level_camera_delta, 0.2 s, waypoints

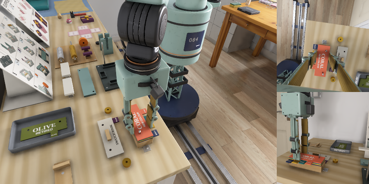R 11 485 372, 0 100 0, -93 0 -37, 55. Camera 552, 1 68 74, 100 -1 0

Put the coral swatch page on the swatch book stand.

R500500500500500500510
